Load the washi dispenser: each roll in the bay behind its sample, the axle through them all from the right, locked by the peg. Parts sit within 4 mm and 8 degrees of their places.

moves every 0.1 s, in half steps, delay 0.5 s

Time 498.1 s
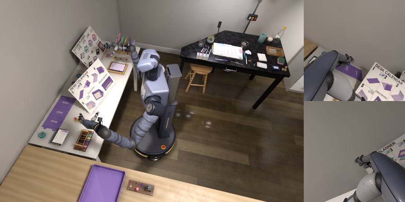C555 R417786587425515435434471569096t515488623i521606624m504606625r487607622l472604602e494861584 L406791424481531593598504519096t515512623i521394624m504394625r487393622l472396602e480847394

hold
R500494500 L500494500
R500482500e500482500 L500482500e500482500
R500466500e501466497 L500466500e501466502
R502452499e498454501 L503452501e500454500
R502446499e495450510 L503446501e495450496
R500450500e497452509 L500450500e495452496
R498458501e501458502 L498458501e500458500
R500460500e501460497 L500460500e501460502
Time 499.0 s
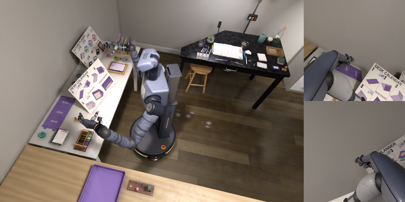C555 R416783587425515435434471569096t515488623i521606624m504606625r487607622l472604602e494860585 L406788424481531593598504519096t515512623i521394624m504394625r487393622l472396602e480845394

R502462499e503462493 L500464500e504462502
R503474501e507468486 L500474500e508470505
R500490500
hold
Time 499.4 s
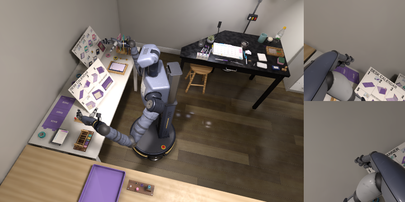C555 R416771587426515435434471569096t515488623i521606624m504606625r487607622l472604602e493847586 L406776424481531593598504519096t515512623i521394624m504394625r487393622l472396602e479833393

hold
hold
hold
R487500494515498497500t500505501i500495501m500494500r500494500l500496502
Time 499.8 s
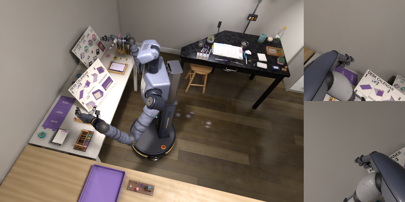C555 R417766587425515435434471569096t515488623i521606624m504606625r487607622l472604602e494842585 L406771424481531593598504519096t515512623i521394624m504394625r487393622l472396602e480827394

R473502487530494495500t500512501i500488501m500488500r500488500l500491505
R463506472542490492500t500512501i500486501m500488500r500488500l500493504
R459508458550490489500t500511500i500489500m500488500r500489500l501494503 L500500500
R457508444557490489500t500510501i500496500m500497500r500494500l501494502
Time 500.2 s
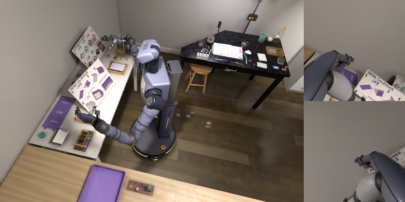C555 R416766586426515435434471569096t515488623i521606624m504606625r487607622l472604602e494841584 L406771424481531593598504519096t515512623i521394624m504394625r487393622l472396602e480827394

R458508439559488488500t500502500i500499500m500498500r500498500l500498501
R458508434559488488500t500510500i500495500m500497500r500499500l500497501
R459508432559488488500t501521498i500488500m500493500
R462508427560488490500t500503500i500498500m500498500
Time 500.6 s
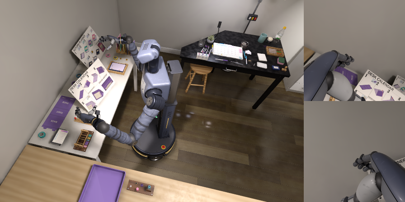C555 R411768582430534437429459557078t515500624i521592626m504594625r488594622l472596606e493837591 L406771425481531593598504519096t515512623i521394624m504394625r487393622l472396602e480827394

R470508427557488489500t500490500i500505500m500501500
R482506438547490491500
R489504453534492495500
R493504464524494497500
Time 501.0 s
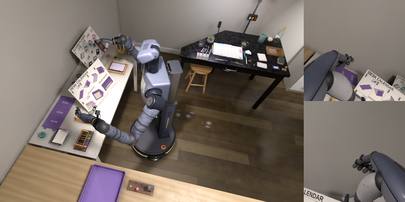C555 R402771570439564453421446529062t515510625i521586626m504589625r488590622l472591608e488824606 L406771424481531593598504519096t515512623i521394624m504394625r487393622l472396602e480827394

R494504473519496497500e487418518
R495502477517496496500e476448503
R492502477517496496500e461480492
R491504475519496497500e443510477
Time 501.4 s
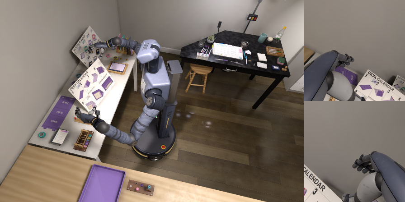C555 R396774556448583479415447500067t515506625i521588626m504588625r488589622l473590609e479793622 L406771424481531593598504519096t515512623i521394624m504394625r487393622l472396602e480827394

R489506472523494495500e427528464
R488506467526494495500
R488506463530494495500
R485510458536492493500
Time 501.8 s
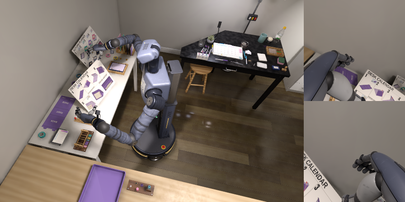C555 R395774552450586489414449491068t515505625i521588626m504588625r488589622l473590609e476781624 L406771424481531593598504519096t515512623i521394624m504394625r487393622l472396602e480827394

R480510454538492492500
R481508460533494493500
R486504471526494495500
R494502487
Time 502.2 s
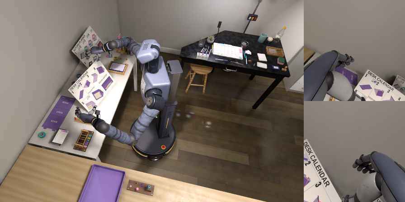C555 R393776546453588502413455480068t515505625i521588626m504588625r488589622l473590609e462785617 L406771425481531593598504519096t515512623i521394624m504394625r487393622l472396602e480827394

hold
R501500502500500500500
hold
hold
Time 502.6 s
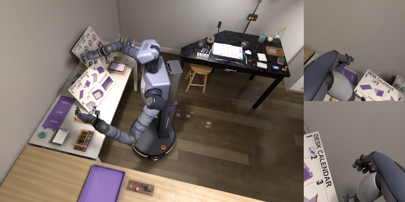C555 R389778537458587524413468464068t515505625i521588626m504588625r488589622l473590609e442786602 L406771424481531593598504519096t515512623i521394624m504394625r487393622l472396602e480827394

Re502494503
Re508474516
Re515452526
Re518446531
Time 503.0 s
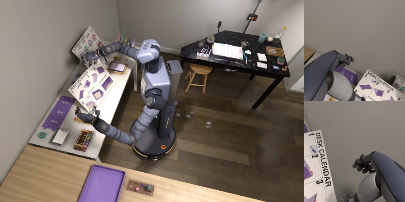C555 R389778537458587525413468463068t515505625i521588626m504588625r488589622l473590609e442786601 L406771425481531593598504519096t515512623i521394624m504394625r487393622l472396602e480827394

Re517446522
Re517452522
Re516450518
Re517454515 Le500500500
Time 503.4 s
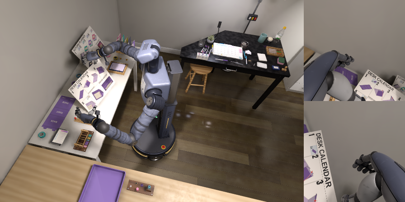C555 R388778537458587525413468463068t515505625i521588626m504588625r488589622l473590609e442784603 L406771424481531593598504519096t515512623i521394624m504394625r487393622l472396602e480827394

Re516452514 Le499498503
Re516454511
Re516458511
Re513464506
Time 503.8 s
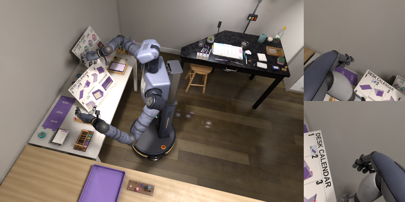C555 R389778537458587525413468463068t515505625i521588626m504588625r488589622l473590609e446770609 L406771424481531593598504519096t515512623i521394624m504394625r487393622l472396602e480827394

Re514460503
Re515460505
Re515458502
Re514460500
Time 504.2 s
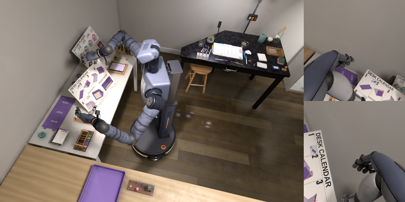C555 R388778537458587525413468463068t515505625i521588626m504588625r488589622l473590609e449763611 L406771424481531593598504519096t515512623i521394624m504394625r487393622l472396602e480827394

hold
hold
hold
hold
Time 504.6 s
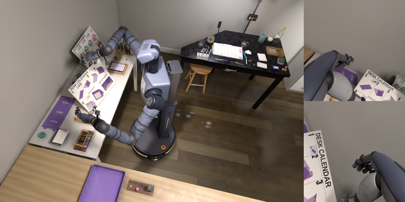C555 R388778537458587525413468463068t515505625i521588626m504588625r488589622l473590609e452754612 L406771424481531593598504519096t515512623i521394624m504394625r487393622l472396602e480827394

hold
B500500501
B500500505
B500500513
B500500523
R501500497 L501500497 B500500531
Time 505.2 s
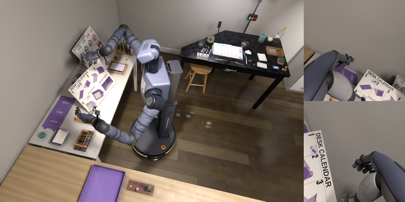C555 R388778537458587525413468463068t515505625i521588626m504588625r488589622l473590609e454749612 L406771424481531593598504519096t515512623i521394624m504394625r487393622l472396602e480827394

R500500496 B500500539
L502500496 B500500546
B500500553
B500500559
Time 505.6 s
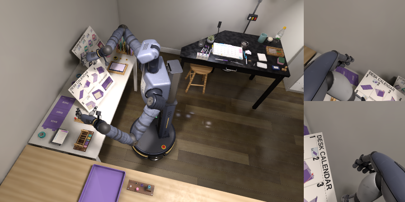C555 R387778534457587524414468461068t515505625i521588626m504588625r488589622l473590609e452749611 L408771422478531593598504521096t515512623i521394624m504394625r487393622l472396602e482827393

R501498497 B500500565
B500500570
L502500499 B500500575
R502500499 B500500579
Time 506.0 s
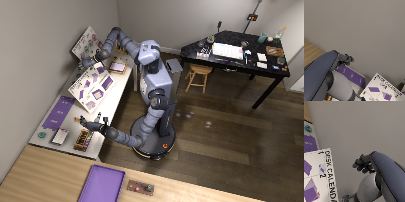C555 R384778516454587519419468451068t515505625i521588626m504588625r488589622l473590609e439749601 L417771407467531589594504533096t515512623i521394624m504394625r487393622l472396602e493827389

B500500581
B500500583
B500500584
B500500585
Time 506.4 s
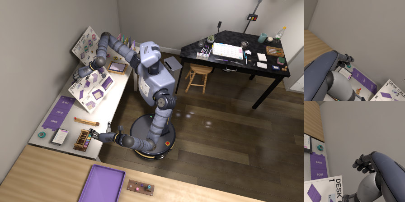C555 R382778483451587508432468434068t515505625i521588626m504588625r488589622l473590609e416749576 L440771384448531580584504554096t515512623i521394624m504394625r487393622l472396602e520827384

B500500584
B500500583
B500500580
B500500577
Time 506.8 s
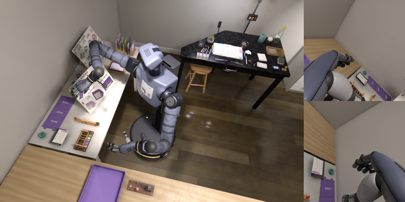C555 R388778452451587497448468421068t515505625i521588626m504588625r488589622l473590609e403749554 L465771368432531567571504570096t515512623i521394624m504394625r487393622l472396602e540827384

B500500573
B500500568
B500500563
B500500556
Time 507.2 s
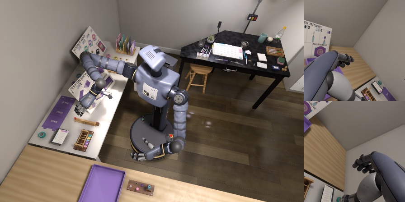C555 R403778419453587485469468410068t515505625i521588626m504588625r488589622l473590609e392749521 L498771357418531548552504586096t515512623i521394624m504394625r487393622l472396602e567827390

B500500550
R499500503 B500500542
B500500535
R497500502 L497500499 B500500526
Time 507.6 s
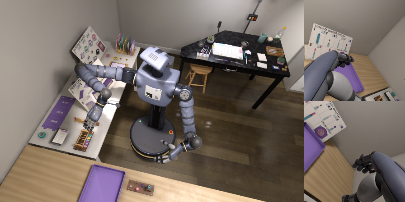C555 R422778394457587476489468406068t515505625i521588626m504588625r488589622l473590609e389749491 L528771353410531530532504595096t515512623i521394624m504394625r487393622l472396602e589827401

B500500518
R497500502 L496498500 B500500509
B498500503
B491500500
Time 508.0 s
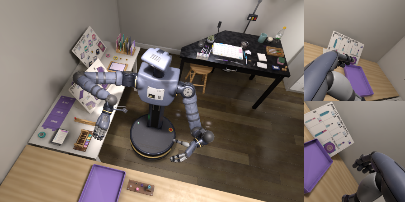C555 R437778380461587470502468405068t515505625i521588626m504588625r488589622l473590609e391749470 L548771355406531517519504598096t515512623i521394624m504394625r487393622l472396602e602827412

B482500500
R502496506 B472500499
B463500499
B455500500
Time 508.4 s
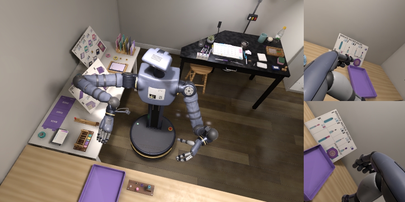C555 R442778376462587468507468405068t515505625i521588626m504588625r488589622l473590609e393749463 L554771356406531512514504599096t515512623i521394624m504394625r487393622l472396602e607827416

B448500500
B442500500
B437500500
B433500500
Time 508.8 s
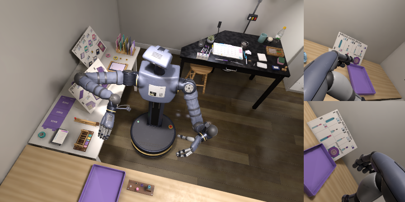C555 R443778387462587468506468405068t515505625i521588626m504588625r488589622l473590609e394749474 L555771367406531512514503599096t515512623i521394624m504394625r487393622l472396602e608827427

B430500500
B429500500
B430500500
B432500500
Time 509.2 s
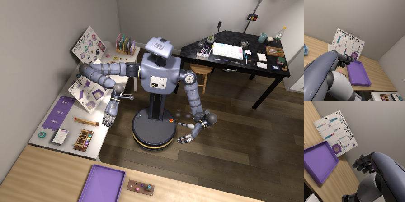C555 R447778411462587468507468405068t515505625i521588626m504588625r488589622l473590609e398749498 L559771391406531512514504599096t515512623i521394624m504394625r487393622l472396602e612827451

B435500500
B439500500
B445500500
B451500500
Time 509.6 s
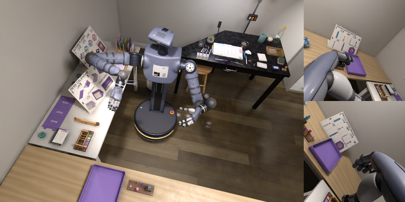C555 R451778437462587468507468405068t515505625i521588626m504588625r488589622l473590609e401749520 L563771417406531512514504599096t515512623i521394624m504394625r487393622l472396602e616827473

B459500500
B468500500
B478500500
B487500500
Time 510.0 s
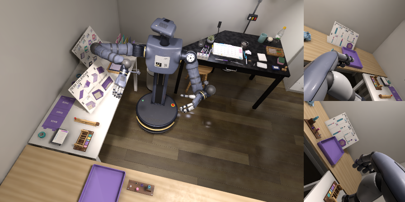C555 R455778465462587468507468405068t515505625i521588626m504588625r488589622l473590609e406749547 L568771444406531512514504599096t515512623i521394624m504394625r487393622l472396602e620827501

B495500498
B500500490
B501500475
L497500499 B500500460
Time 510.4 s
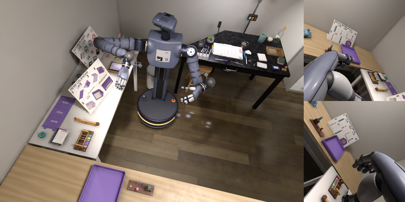C555 R458778481462587468507468406068t515505625i521588626m504588625r488589622l473590609e409749565 L570771460406531512514504599096t515512623i521394624m504394625r487393622l472396602e623827519

R494500506 L495498503 B500500447
B500500437
L496500500 B500500430
B500500427
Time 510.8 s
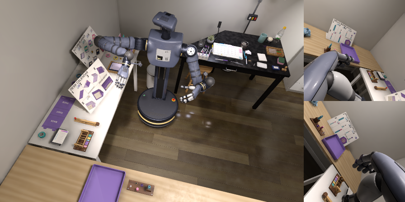C555 R455778485461587470504468405068t515505625i521588626m504588625r488589622l473590609e408749573 L566771461406531515517504598096t515512623i521394624m504394625r487393622l472396602e621827519

L500500500 B500500426
B500500428
R499498503 B500500434
B500500443
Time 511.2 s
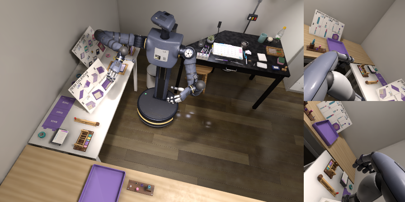C555 R438778500457587476489468406068t515505625i521588626m504588625r488589622l473590609e406750590 L545771460409531529532504595096t515512623i521394624m504394625r487393622l472396602e610827511

B500500455
R502500496 L503500498 B500500468
L505500497 B500500483
R502500496
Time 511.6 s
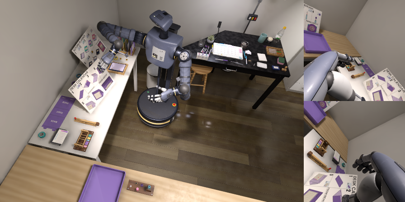C555 R419778526453587485469468410068t515505625i521588626m504588625r488589622l473590609e407750621 L514771463418531548552504586096t515512623i521394624m504394625r487393622l472396602e589827499

L503500498
R503500498
hold
hold
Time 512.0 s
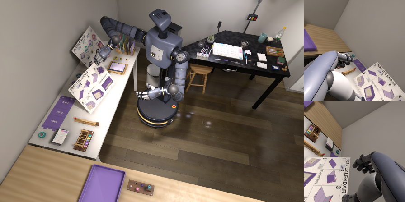C555 R410778542452587491458468415068t515505625i521588626m504588625r488589622l473590609e412750641 L497771468425531558562504579096t515512623i521394624m504394625r487393622l472396602e573827493

hold
R485490510505492508500
R465480523512482519500
R437480543512478523500
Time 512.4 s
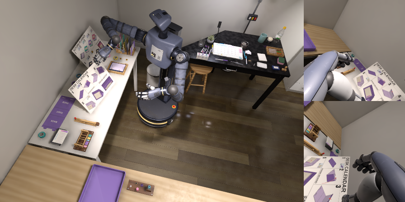C555 R411778541451587491458468415068t515505625i521588626m504588625r488589622l473590609e412749641 L498771467424531558562504579096t515512623i521394624m504394625r487393622l472396602e573827493

R417486560512478523500
R406494572512482519500
R403502574511484517500
R403508574509486513500
R404510576508490512500
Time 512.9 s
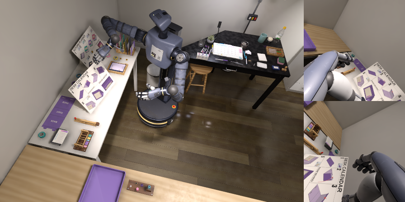C555 R407776543446584492466470411068t515505625i521588626m504588625r488589622l473590609e412751645 L498771467424531558562504579096t515512623i521394624m504394625r487393622l472396602e574827493

R403518574505490511500
R401528568505490511500
R402540558506490510500
R403554545506490510500
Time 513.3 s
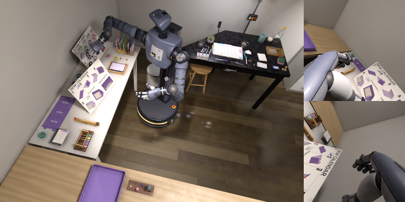C555 R388774557436576490483474405068t515505625i521588626m504588625r488589622l473590609e418761663 L498771467424531558562504579096t515512623i521394624m504394625r487393622l472396602e574827493

R409574525506492510500
R418588505506492510500
R431598485506492510500
R444604472505492508500
